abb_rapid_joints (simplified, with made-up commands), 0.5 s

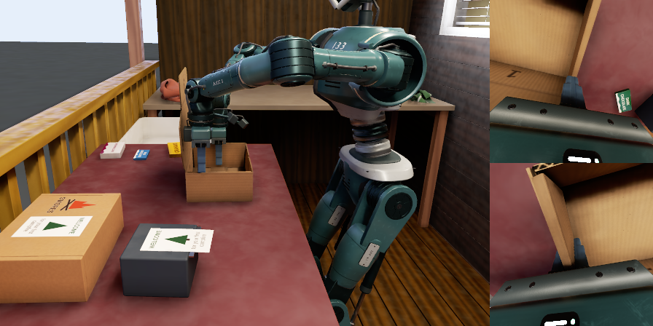R joints 88 33 -112 100 84 -67 72, 438 -134 28, 0 1 -100, 6 100 1, 12. L joints 98 29 -112 88 98 -71 54, 502 134 101, 1 -1 -100, 4 100 -1, 0. Torso joints 448. Base. Camera 522 1174 476, -12 -94 -33, -99 13 1
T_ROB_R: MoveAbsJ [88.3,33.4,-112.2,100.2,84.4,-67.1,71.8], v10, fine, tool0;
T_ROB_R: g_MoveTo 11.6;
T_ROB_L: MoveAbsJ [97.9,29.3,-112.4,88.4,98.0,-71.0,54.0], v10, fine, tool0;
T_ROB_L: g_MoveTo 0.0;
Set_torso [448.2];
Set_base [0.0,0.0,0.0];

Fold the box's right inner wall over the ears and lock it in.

T_ROB_R: MoveAbsJ [86.6,32.4,-112.6,98.5,83.3,-65.8,71.6], v20, fine, tool0;
T_ROB_R: g_MoveTo 7.8;
T_ROB_L: MoveAbsJ [97.0,29.1,-112.8,87.7,97.7,-70.4,53.6], v20, fine, tool0;
T_ROB_L: g_MoveTo 0.3;
Set_torso [446.9];
Set_base [0.0,0.1,0.0];
